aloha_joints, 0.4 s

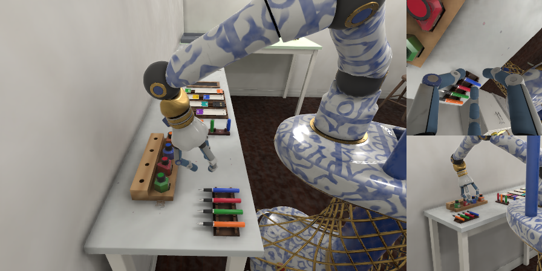R joints -73 53 -47 89 33 76 161, 377 295 83, -25 -24 -94, -75 -56 35, 38, tips 0 -27 146, 23 13 146, -23 14 146. Torso joints 523. Base. Camera 193 695 471, 35 -75 -56, -90 -43 2
[-1.276, 0.919, -0.813, 1.550, 0.569, 1.328, 2.803, 0.27, 0.000, -0.027, 0.146, 0.023, 0.013, 0.146, -0.023, 0.014, 0.146, 0.523, 0.000, 0.000, 0.000]

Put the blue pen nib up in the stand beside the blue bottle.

[-1.178, 0.999, -0.736, 1.444, 0.666, 1.565, 2.938, 0.27, 0.000, -0.027, 0.147, 0.023, 0.014, 0.146, -0.024, 0.014, 0.146, 0.523, 0.000, 0.000, 0.000]
